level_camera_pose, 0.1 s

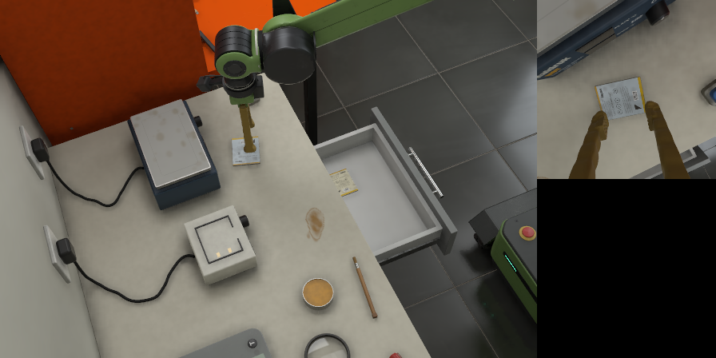R -125 1168 891, 1 100 0, -6 0 100, 51. Camera 1982, -6 83 55, 100 7 0
R469792473501600500494500600051

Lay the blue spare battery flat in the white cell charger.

R465799471500600500494500600051
